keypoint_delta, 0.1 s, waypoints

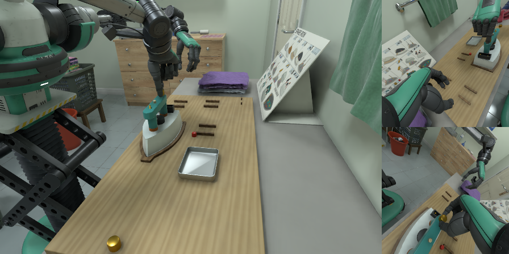R -97 209 612, -1 100 2, 0 -2 100, 6, tips 15 33 124, 16 62 125, 7 45 62, -10 43 56, -22 42 51. L -32 208 871, -17 96 -20, -75 0 67, 36, tips 15 -21 125, 24 -73 126, 7 -72 126, -10 -40 66, -21 -39 59. Base. Camera 364, -2 48 88, 100 4 0

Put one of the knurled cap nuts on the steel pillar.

R496496504495501507514501491t503517494i503484494m500499501r500500500l500500500 L499501499497500504505500499t500500500i500500500m500500500r500500500l500500500 B500500500
